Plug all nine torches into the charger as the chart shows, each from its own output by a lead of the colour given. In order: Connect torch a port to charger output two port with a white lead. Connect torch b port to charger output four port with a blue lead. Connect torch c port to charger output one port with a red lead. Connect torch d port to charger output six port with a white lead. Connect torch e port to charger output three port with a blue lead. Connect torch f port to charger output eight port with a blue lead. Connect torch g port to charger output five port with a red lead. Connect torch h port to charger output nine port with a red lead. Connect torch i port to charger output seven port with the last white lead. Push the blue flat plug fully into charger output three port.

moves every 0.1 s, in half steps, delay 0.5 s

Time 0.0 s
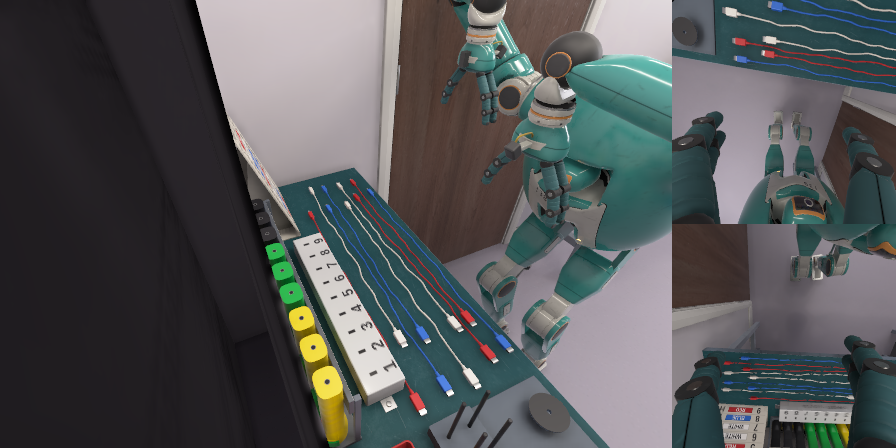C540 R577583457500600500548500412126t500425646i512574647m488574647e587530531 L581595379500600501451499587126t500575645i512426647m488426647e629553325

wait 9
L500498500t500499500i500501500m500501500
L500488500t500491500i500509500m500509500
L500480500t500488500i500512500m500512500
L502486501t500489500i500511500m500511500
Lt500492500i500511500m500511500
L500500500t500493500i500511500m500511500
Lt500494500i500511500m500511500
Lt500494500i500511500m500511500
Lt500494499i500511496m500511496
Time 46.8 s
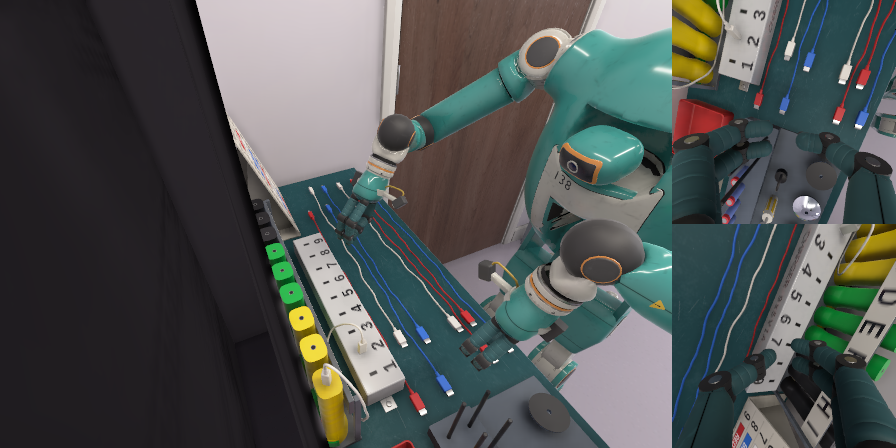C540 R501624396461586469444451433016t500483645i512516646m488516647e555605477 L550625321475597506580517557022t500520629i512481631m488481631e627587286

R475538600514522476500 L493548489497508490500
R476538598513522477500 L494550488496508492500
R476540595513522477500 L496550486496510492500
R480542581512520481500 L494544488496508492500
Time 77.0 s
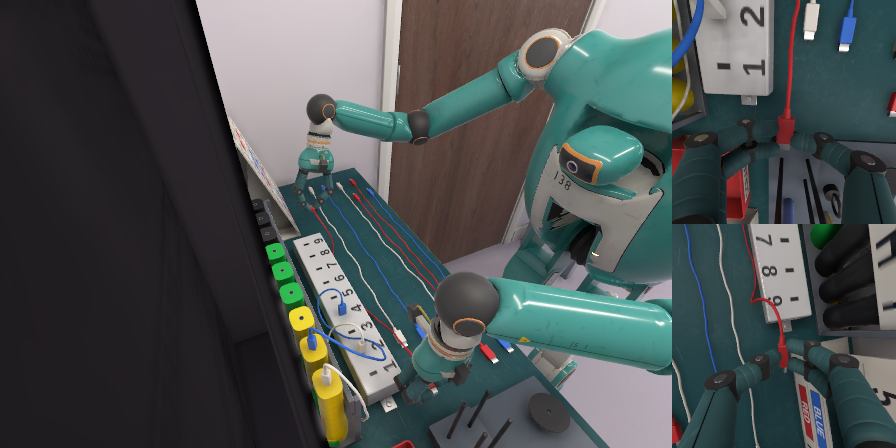C540 R480628423480589459407470479004t500489644i512510646m488510646e554605474 L534639314495600505592503539010t500515629i512487631m488489630e611586301

R518462410461512495500 L535462517519496512500
R519466405462510490500 L535462517519494512500
R518468402463510489500 L536462516516494512500
R518470402464512487500 L536464516516496512500
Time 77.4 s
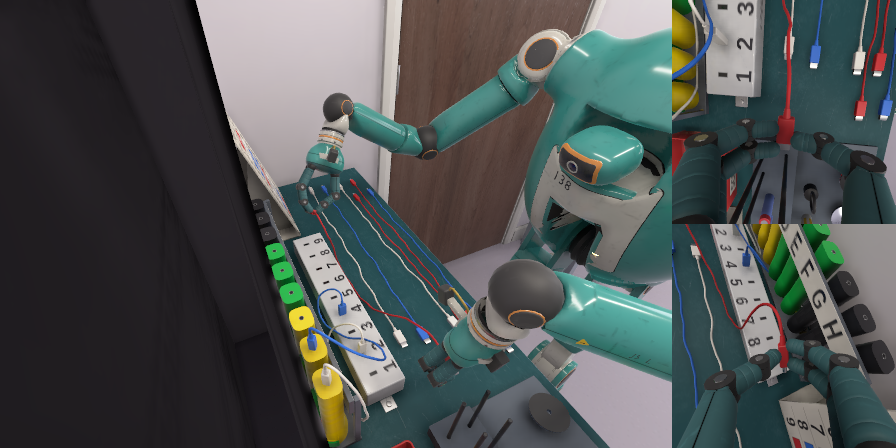C540 R483617404470569434409458498004t500489644i512510646m488510646e560614466 L542631318485597517590507542010t500515629i512487631m488489630e621591293

R519472405466512486500 L533466513516496512500
R517470404463512486500 L530468513516496512500
R513474403464512487500t500527484i500477488e537508420 L523474510517496514500
R508484402465512490500 L512484507519496512500
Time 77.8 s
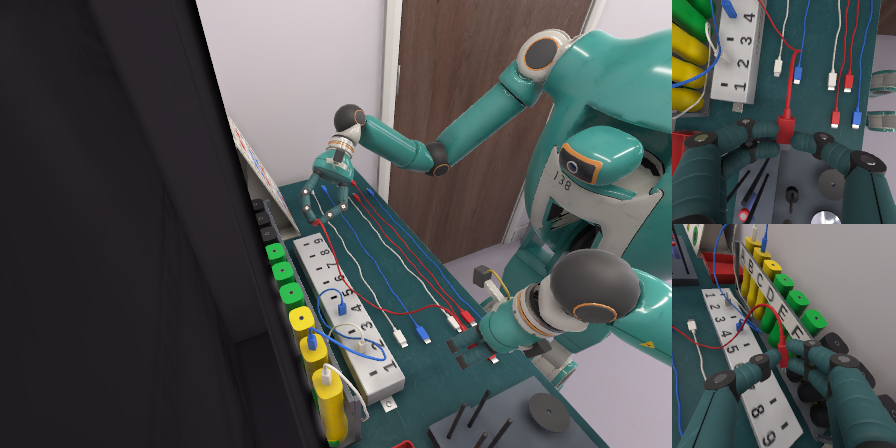C540 R487609382467550420408466517004t500489644i512510646m488510646e564619453 L550622322474593528588510547010t500515629i512487631m488489630e631595288

R496494405465512493500 L501494498517494514500
R482510410468510495500 L494504495519494515500i500509495m500505498
R473516415470510499500 L491506495517496514500
R470520425474512500500 L491506495514496511500
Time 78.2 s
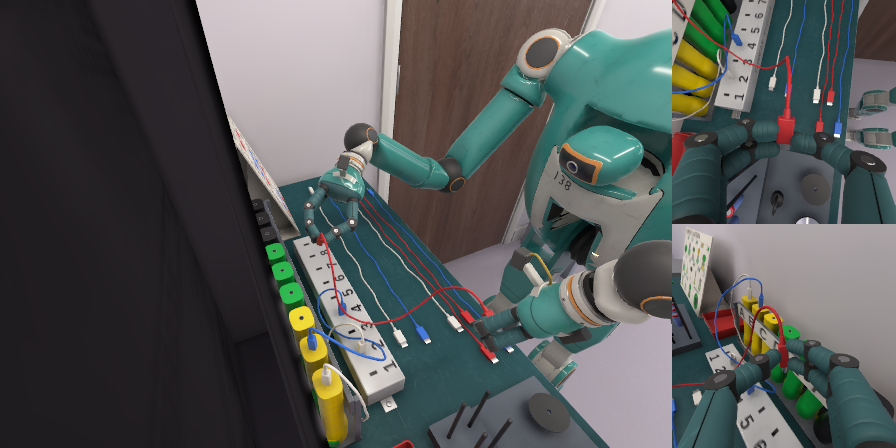C540 R490602361463530412407483533004t500489644i512510646m488510646e571622436 L556614325464585537585513552010t500515629i512487631m488489630e640599285

R475520447482510501500 L492504497511496509500
R481514470489506501500 L497502498508498506500
R490508487494504501500 L498500499
hold
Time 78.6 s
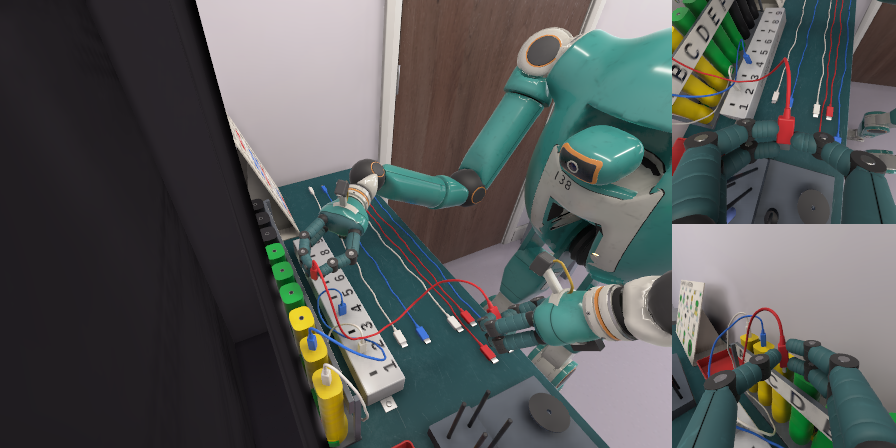C540 R485603338456507410410497544004t500489644i512510646m488510646e575620422 L555614324453574547581514557010t500515629i512487631m488489630e646605287

R500500500
hold
hold
R503506505500500497500
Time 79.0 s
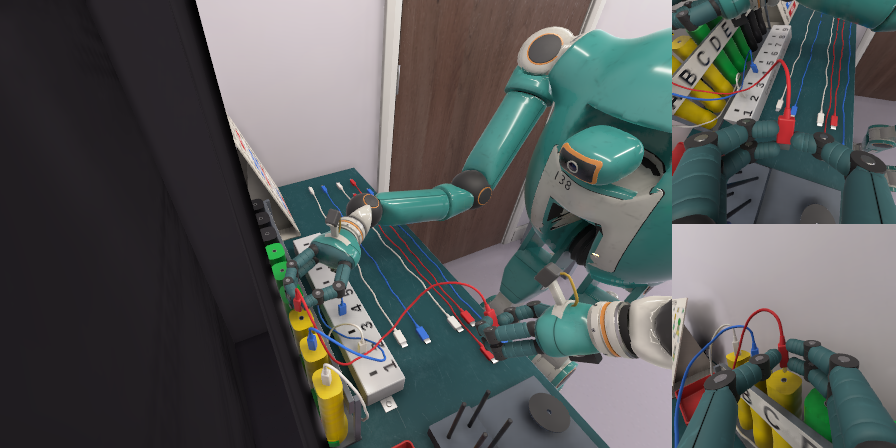C540 R482605332452500412412500548004t500489644i512510646m488510646e575617417 L554614324450570550579515559010t500515629i512487631m488489630e649607288

R507512508499500494500
R503512502501500496500
R500508497
R497506495
R497508495
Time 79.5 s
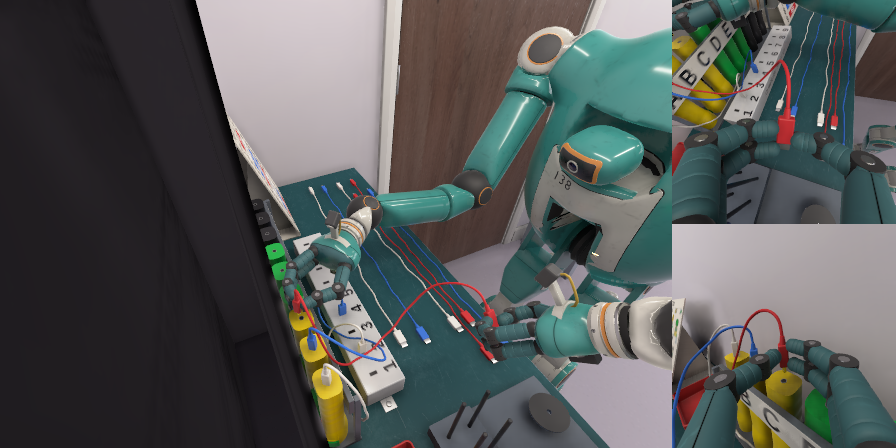C540 R482605332452500412412500548004t500489644i512510646m488510646e575617418 L554614324450570550579515559010t500515629i512487631m488489630e649607288

R498508499
R502512501
R500518500
R498520499
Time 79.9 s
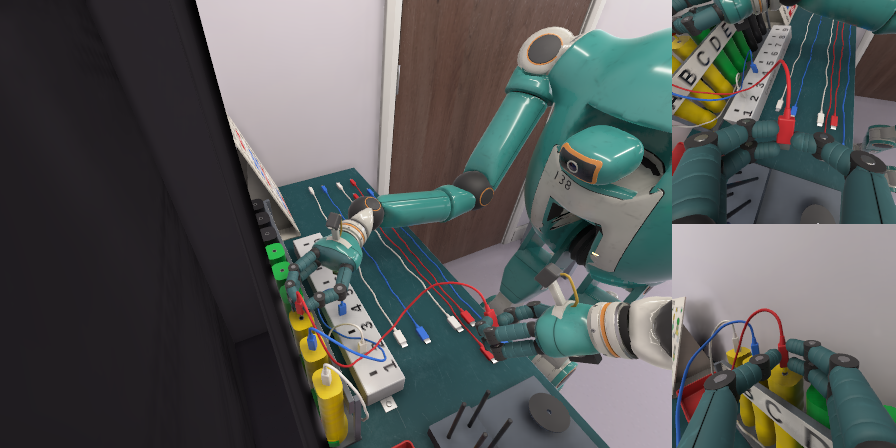C540 R483608332452502412412502548004t500489644i512510646m488510646e576617418 L554614324450570550579515559010t500515629i512487631m488489630e649607288

R500518500
R500516500
hold
hold
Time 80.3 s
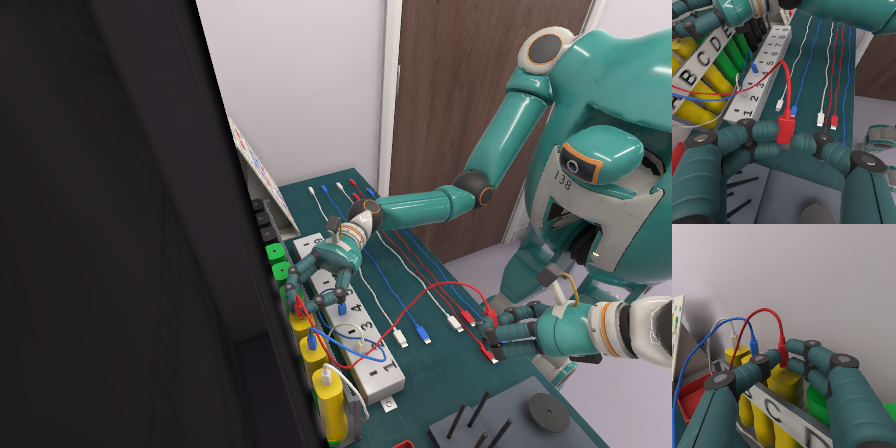C540 R482609332452501412412502548004t500489644i512510646m488510646e576617418 L554614324450570550579515559010t500515629i512487631m488489630e649607288

R500510500t500521490i500482491m500483492
R500506500t500507497i500494498m500494498
R500502500t500499500i500501500m500501500
R500500500t500498500i500502500m500502500
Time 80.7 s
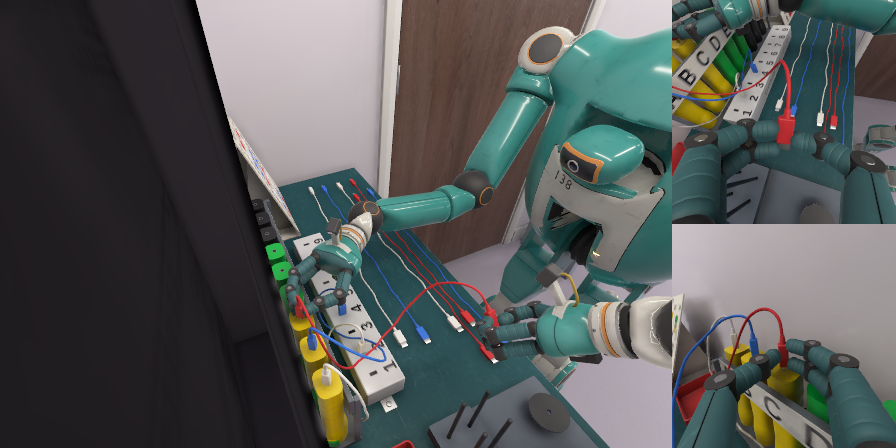C540 R482609332452501412412502548004t500489644i512510646m488510646e576617418 L554615324450570550579514559010t500515629i512487631m488489630e649607288

R500498497503498500500
R498494496506500499500
R498490493506500499500
R499488492506500499500t500499500i500496500m500497500
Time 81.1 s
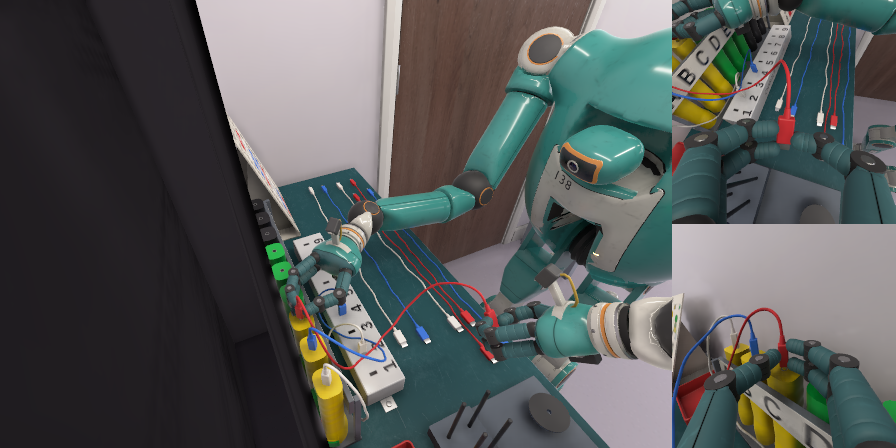C540 R482609332452501412412502548006t500488645i512511646m488511646e576618418 L554615324450570550579514559010t500515629i512487631m488489630e649607288

R498494496506500499500m500496500
R500500500i500496500m500501500
Rt500499501i500495500
hold
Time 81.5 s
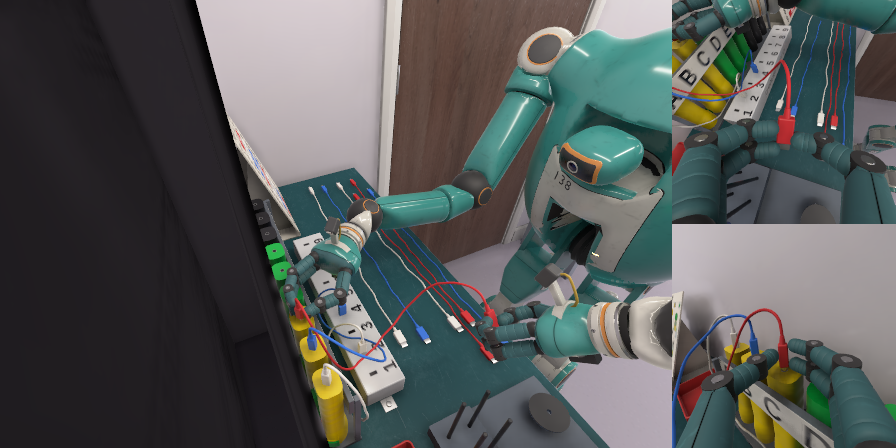C540 R482608332452504412412501548010t500486645i512513646m488513646e575617417 L554614324450570550579515559010t500515629i512487631m488489630e649607288

Ri500500499m500499500
Rt500509496i500494497m500492498
Rt500515493i500490495m500488496
hold
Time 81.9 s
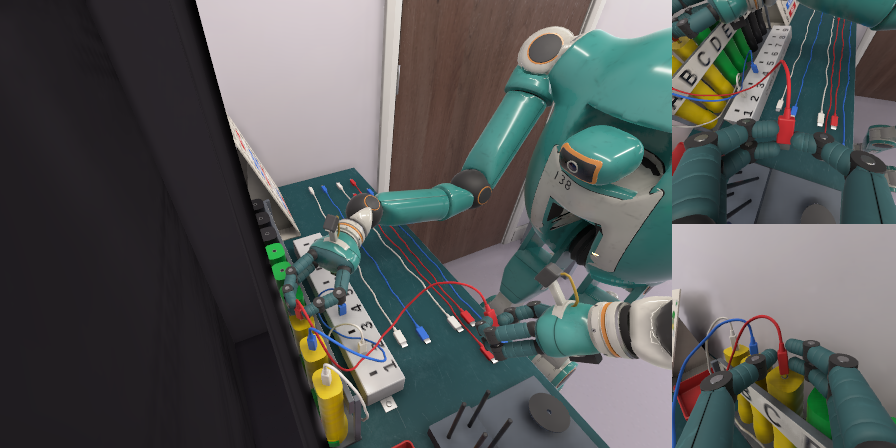C540 R482607331452507412412500548009t500484645i512509646m488512646e574616417 L554614324450570550579515559010t500515629i512487631m488489630e649607288

R500504500t500516493i500488495m500488495
Rt500518491i500486493m500486493
Rt500521489i500484492m500484492
Rt500524487i500481490m500481491
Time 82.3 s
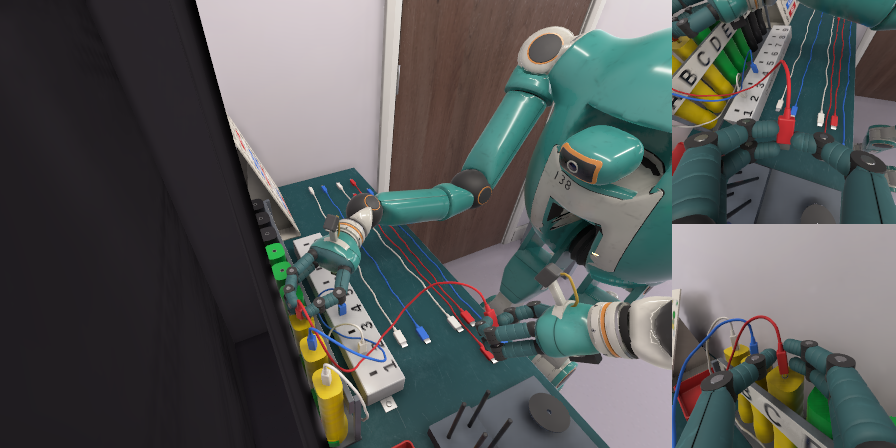C540 R482607331452507412412500548005t500486645i512507646m488510646e574616417 L554614324450570550579515559010t500515629i512487631m488489630e649607288

Rt500526485i500479489m500480490
Rt500527484i500478488m500478489
R500504503494500498500
R499506504485500496500
R499510504485500496500
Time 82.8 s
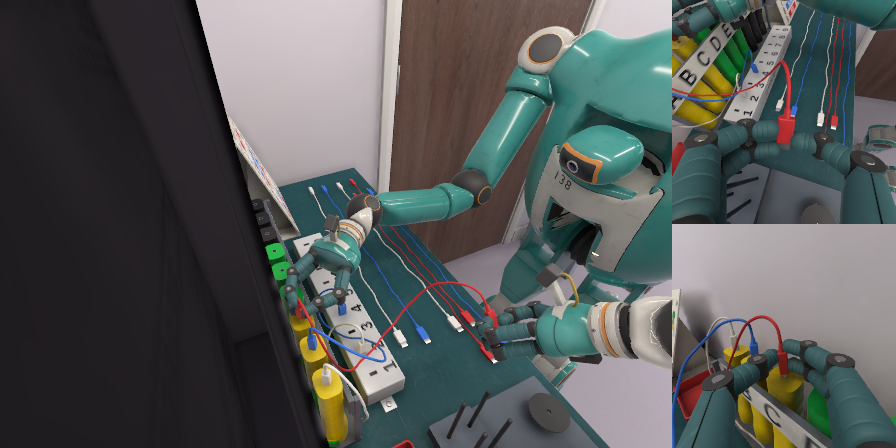C540 R482607331452507412412500548004t500487644i512506646m488510646e574616417 L554614324450570550579515559010t500515629i512487631m488489630e649607288

R498518503
R499524502498500499500
R500528500
R500528500
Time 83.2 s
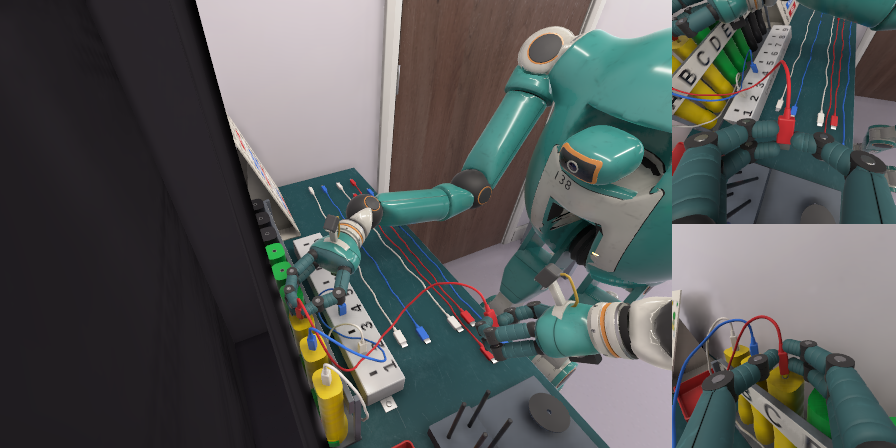C540 R482607331452502412412503548003t500488644i512506646m488510646e575616417 L554615324450570550579515559010t500515629i512487631m488489630e649607288

hold
R499514502
R499504502
R499500502
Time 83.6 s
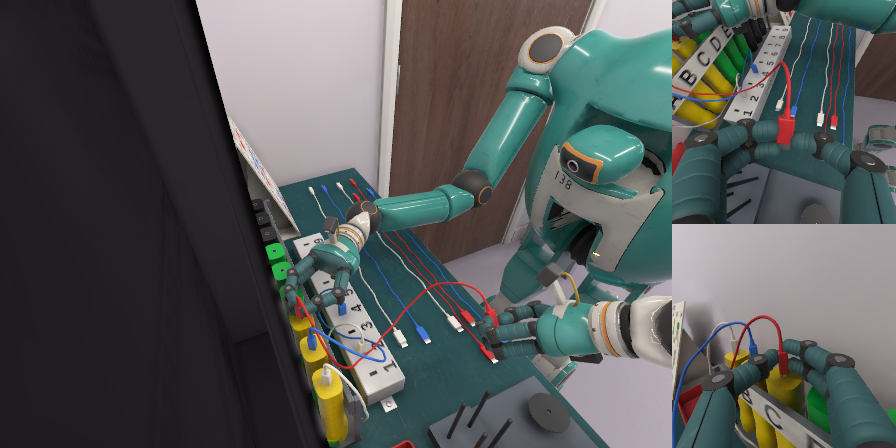C540 R482609331452499412412505548003t500487644i512506646m488510646e575616417 L554614324450570550579515559010t500515629i512487631m488489630e649607288

R500498500
hold
hold
hold
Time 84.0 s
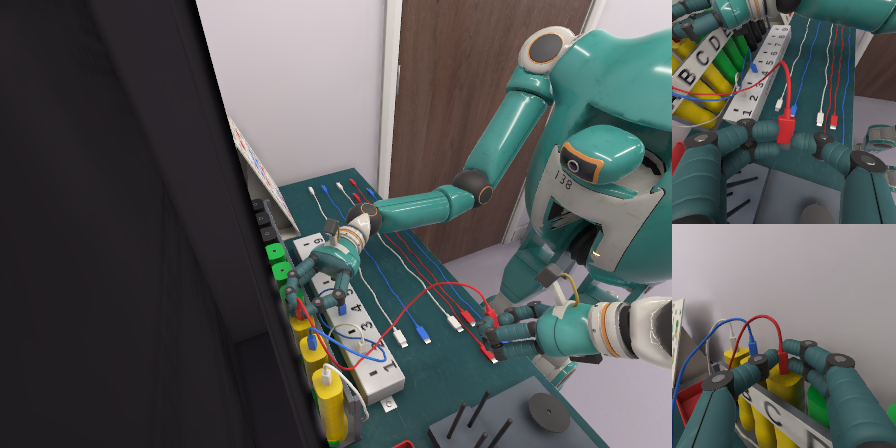C540 R482609331452500412412505548003t500487644i512506646m488510646e575617417 L554615324450570550579514559010t500515629i512487631m488489630e649608288

hold
hold
R500498500
hold
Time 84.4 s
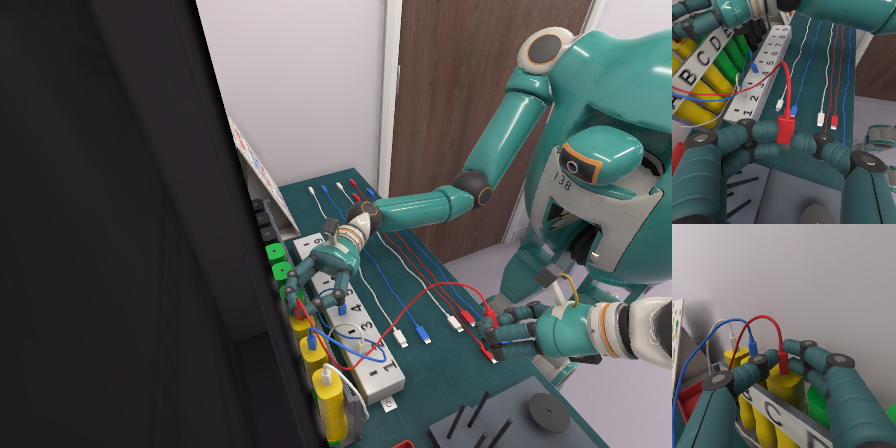C540 R482609331452500412412505548003t500487644i512506646m488510646e575617417 L554614324450570550579515559010t500515629i512487631m488489630e649607288

hold
Rt500524487i500481490m500481491
R500500500t500513494i500492496m500491496
Rt500501500i500505500m500502500
Rt500495502i500510501m500506501
R500502500t500495502i500510501m500506501
R500504503t500495502i500507501m500506501 L499502502
R507506513t500498500i500502500m500502500 L496502505502498501500
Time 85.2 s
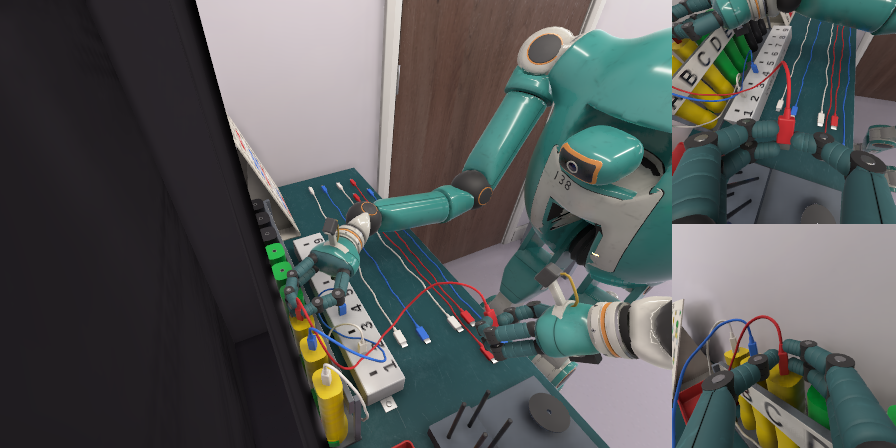C540 R482609331452500412412505548004t500487644i512507646m488510646e575617417 L554614324450570550579515559010t500515629i512487631m488489630e649607288

R515504527502498501500 L492502507505498504500
R526500541508494506500 L487502513509498505500
R533494549513488513500t500496500i500504500m500504500 L480502520511498506500
R537486544521480522500t500493500i500507500m500507500 L476502524514498508500
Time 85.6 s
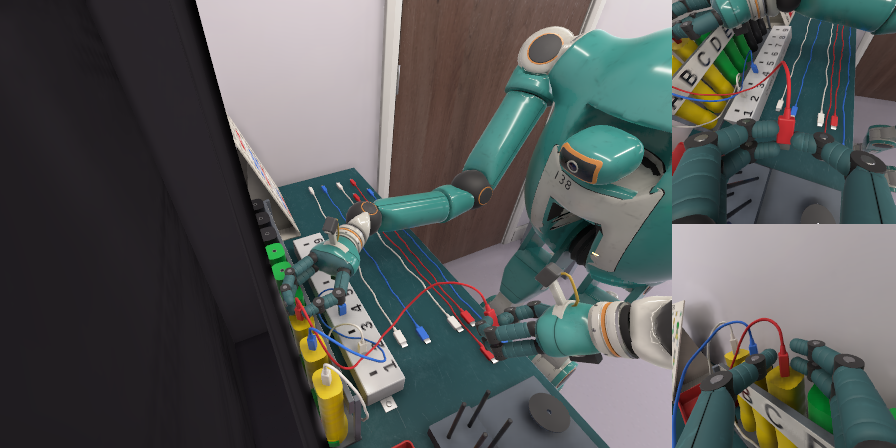C540 R482608332452500412412506548017t500482646i512517647m488517647e575617417 L554614324450570550579515559010t500515629i512487631m488489630e649607288

R537480537529474531500i500507500m500507500 L473502525515496510500
R538478530537468537500 L472502526515496510500
R537476524540466539500 L473504527515496510500
R537474524540464539500e446474539 L473506527515496510500
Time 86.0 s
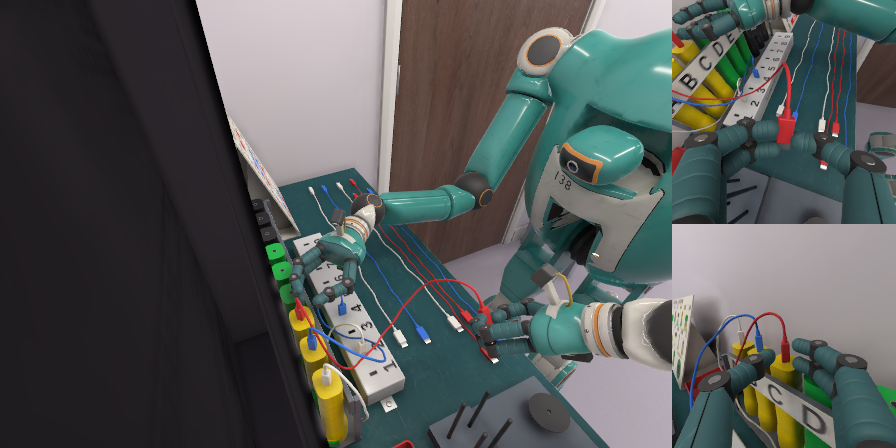C540 R487608340456502410410499544019t500481646i512517646m488517647e578622423 L551615327447566553578514561010t500515629i512487631m488489630e648610291

R537472524540464539500 L473504525515496510500
R537472521540464539500 L473502525515496510500
R537474521540464539500 L473504527515496510500
R537478521539466541500 L473504527515496510500
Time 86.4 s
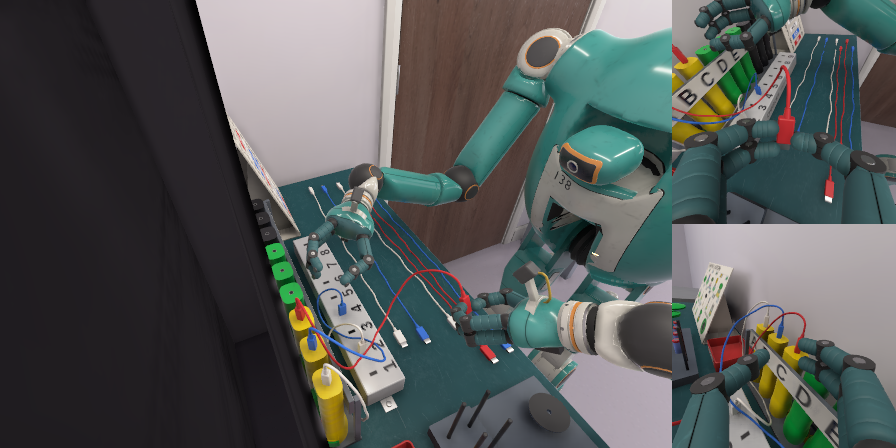C540 R496603346474518405408466519031t500475646i512524647m488524647e571621435 L545615333441555559575512565010t500515629i512487631m488489630e646614296

R535484523538468542500 L472504526515496510500
R535494523535468546500 L472502526515496510500i500510494m500505499
R534502524532470550500 L473502527515496510500
R535508527528472552500 L473504527517496508500
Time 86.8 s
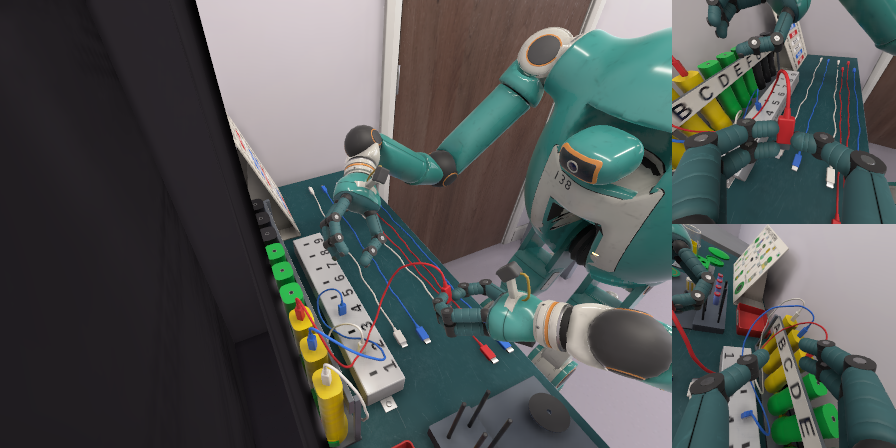C540 R506597352491545411425438475032t500475646i512524647m488524647e559614443 L538616340435542564573508568010t500515629i512487631m488489630e644619303

R535510527528472552500 L473504527515496510500
R535512527528472552500 L472504526515496510500
R535512527526472554500 L472504526515496510500
R534514524526472551500 L473504527515496510500
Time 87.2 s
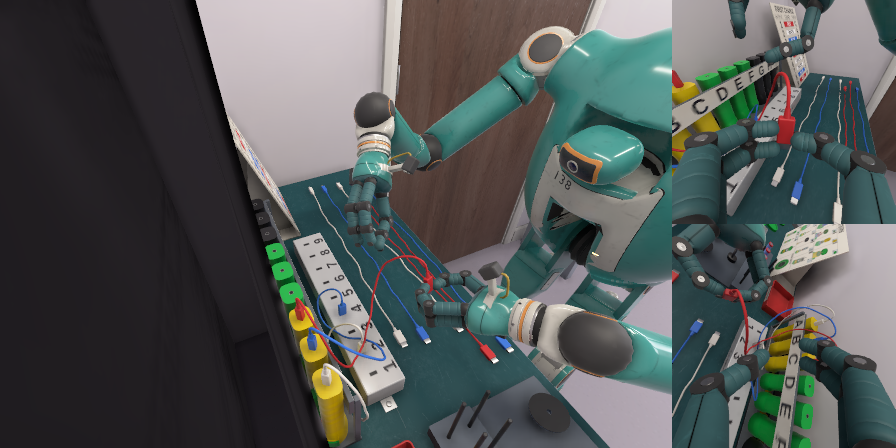C540 R513597357491563423455428447032t500475646i512524647m488524647e552606449 L533616345431531566570506571010t500515629i512488630m488489631e642622310

R529516518523472549500 L473504527515496510500
R517520508519478540500 L476502524514496508500
R507524498515484530500e500502503 L478502521512496507500
R498522486508490516500e502506494 L483502515509498505500
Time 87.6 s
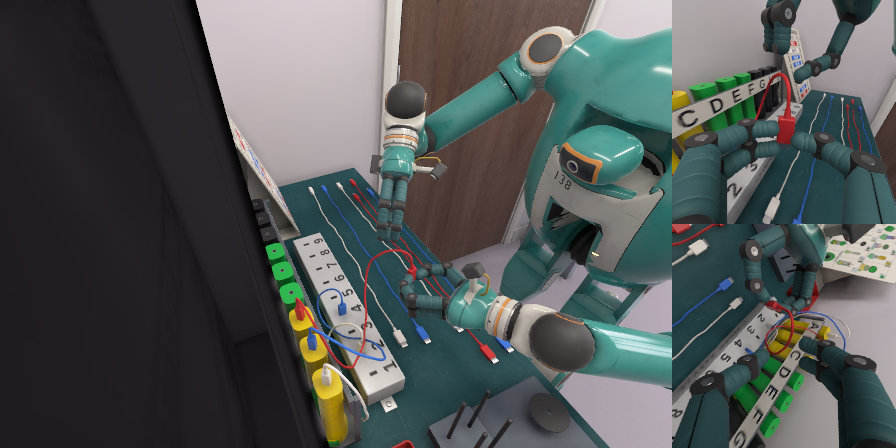C540 R521600364476573435504434425032t500475646i512524647m488524647e550604457 L526617352428516567568501573010t500515629i512488630m488489631e640625318

R494518485503496505500 L490502510506498502500
R495508491
L499502502
hold
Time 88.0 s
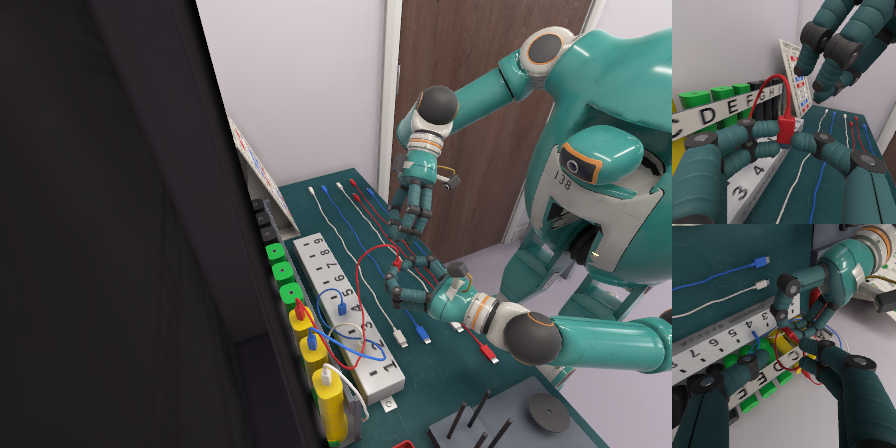C540 R524604365466573441531449420032t500475646i512524647m488524647e549602461 L521617357425506566566498575010t500515629i512488630m488489631e637626326

hold
R496506492503500505500t500504500i500496500m500496500 Li500509495m500505497
R492512484507500511500t500505500i500495500m500495500
R488516483t500505500i500495500m500495500
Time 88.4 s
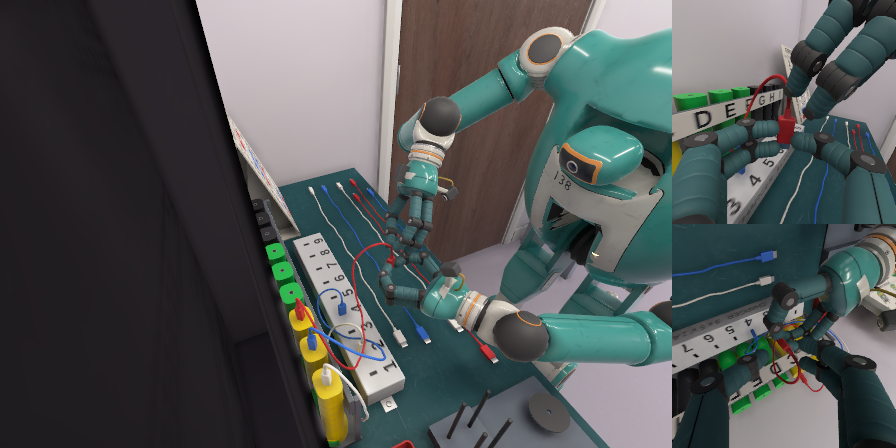C540 R523606363466573441533451419032t500475646i512524647m488524647e549603460 L519617358425503566566496575010t500515629i512488630m488489631e636627328

R486516486t500505500i500495500m500495500
R487512490t500505500i500495500m500495500
R489506494t500505500i500495500m500495500
R494502498t500505500i500495500m500495500
Rt500505500i500495500m500495500
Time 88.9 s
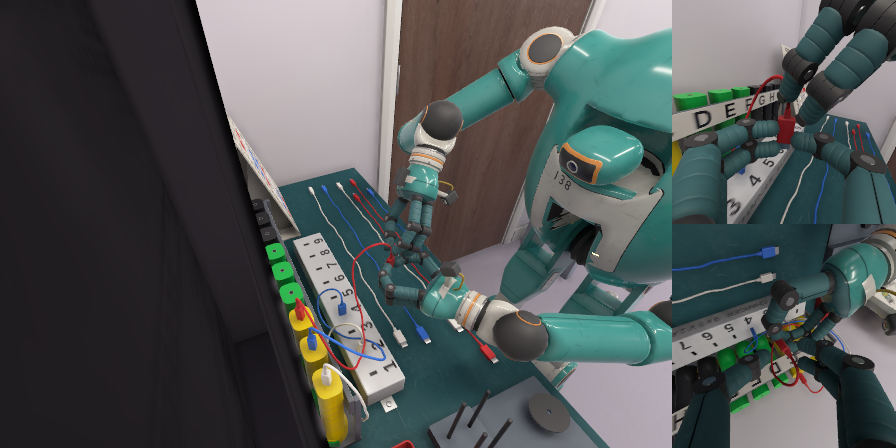C540 R522608361462573444536455418025t500479646i512521647m488521647e549602458 L519617358425503566566496575010t500515629i512488630m488489630e636626328

Rt500505500i500495500m500495500
Rt500505500i500495500m500495500
Rt500505500i500499500m500495500
Rt500503500m500495500
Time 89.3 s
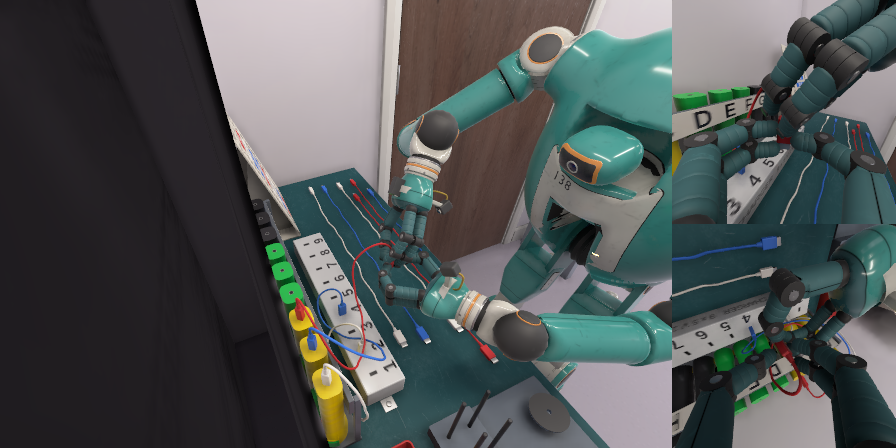C540 R519610359462573444536455418013t500485645i512515647m488515647e549602457 L519617358425503566566496575010t500515629i512488630m488489630e636626328

Rt500505498i500494498m500496499
Rt500515491i500485493m500489494
Rt500523487i500479491m500483491
hold
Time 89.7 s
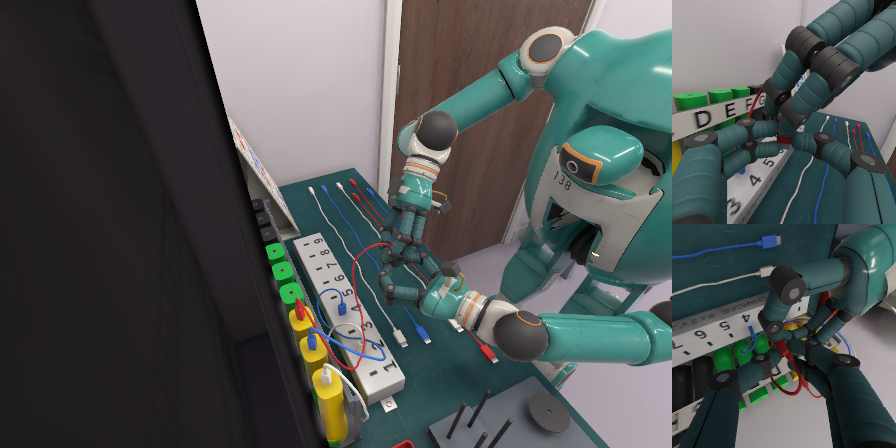C540 R519610359462573444536455418002t500490646i512512647m488509647e549602457 L519617358425503566566496575010t500515629i512488630m488489630e636626328

Rt500520489m500489495
Rt500517491i500483493m500493497
Rt500515492i500484493m500494497
Lt500495497i500505497m500504498
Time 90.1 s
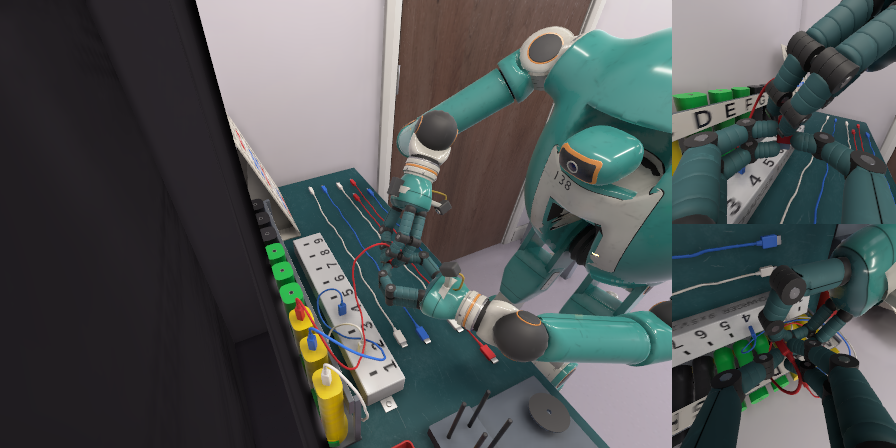C540 R519610359462573444536455418000t500493645i512511647m488504645e549602457 L519617358425503566566496575010t500515629i512488630m488489630e636626328

L501500498t500499500i500501500m500501500
Lt500501500i500499500m500499500
L501500498t500502500i500498500m500497500
L502500497t500503500i500496500m500496500
Rt500517491i500483493m500493496 L512500491t500506500i500494500m500492500
R498500496500502500500m500492496 L523500480t500504500
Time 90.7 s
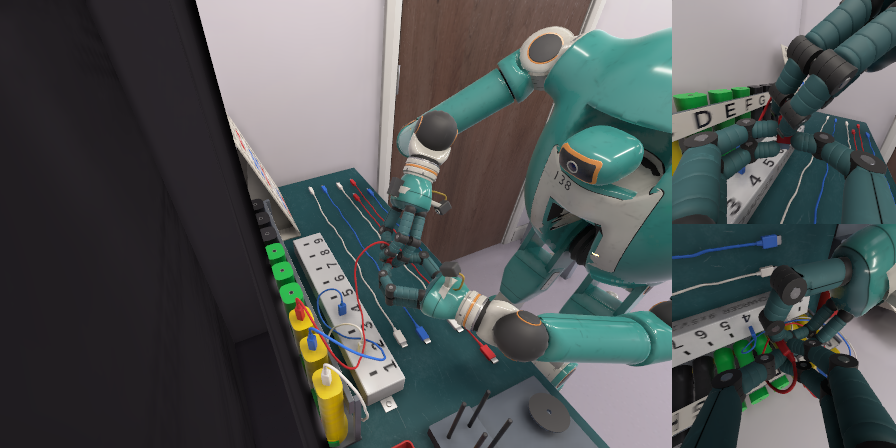C540 R519610359462574444536455418000t500494644i512511647m488501644e549602457 L519617358425503566566496575010t500515629i512488630m488489630e636626328

R497502488500506500500t500518490i500482492 L540498465498502499500m500496500
R494502475500510500500m500491496 L553496452495502496500
R491502460498514499500t500519490i500481492 L559494442491504493500
R489504446497518498500t500519489i500480491m500491495 L563494435486506489500
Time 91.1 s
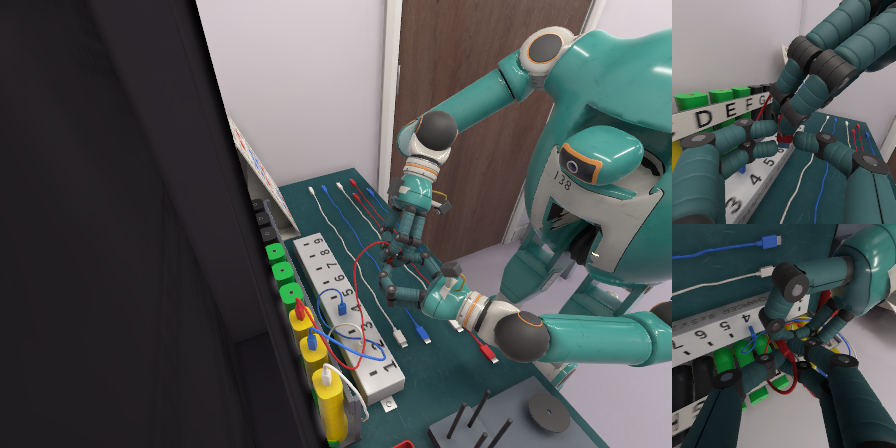C540 R519610359462573444536455418000t500494644i512511647m488501644e549602457 L520617357425503566566496575016t500518630i512484631m488485631e637627328

R487504436498522499500t500520489m500490495 L563494435481508485500t500499500
R485504432498526499500t500521487i500479490m500489494 L563494435476508481500
R483504431497526498500t500524485i500476489m500487493 L562490434475508480500
R485506432497526498500t500526483i500474487m500485491 L562492434476510481500
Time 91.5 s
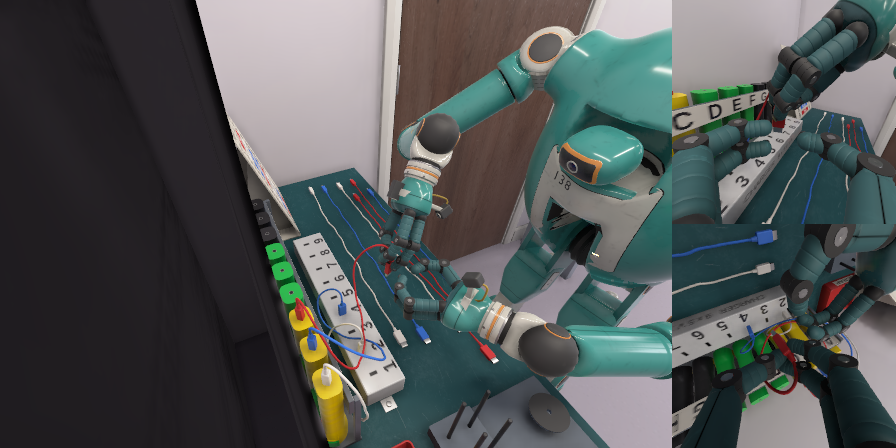C540 R518611354459573446529455416000t500494644i512511647m488501644e549602451 L531616347426509566566497575024t500522630i512480631m488480631e646628320

R485506435497524500500t500527482m500485491 L561492436476510481500
R487514442497522500500 L561492436476508479500
R490526454498516499500 L561492436476508479500
R492540468498510499500 L561492436476510481500
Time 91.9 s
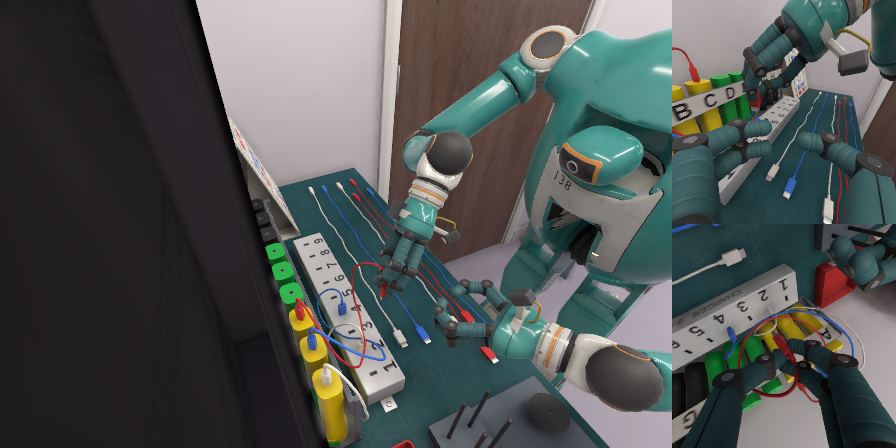C540 R514611341452573452515453413000t500495644i512511647m488500644e550600434 L544615334431527567570500572024t500521630i512480631m488480631e654623304

R495554483497506500500 L561492436476510481500
R499564494 L558494439476508481500
R500562500 L554494444478508483500
R500552500500500500500 L545494452481506485500
